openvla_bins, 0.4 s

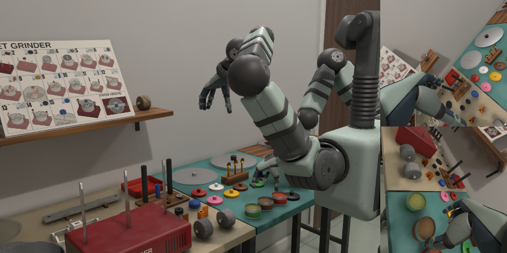R 256 207 1250, 2 97 23, -93 -6 35, 43, tips 13 2 104, 13 77 105, 5 37 62, -8 34 55. L 85 -56 1129, 2 97 23, 64 16 -75, 81, tips 13 10 103, 18 -89 104, 3 -89 105, -11 -90 102. Base. Camera 573, -2 -97 -23

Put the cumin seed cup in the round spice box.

129 160 135 128 128 128 135 128 128 128 128 128 128 128 128 128 128 128 128 128 128 128 128 128 128 255 128 128 128 128 128 128 128 128 128 128 128 128 128 128 128
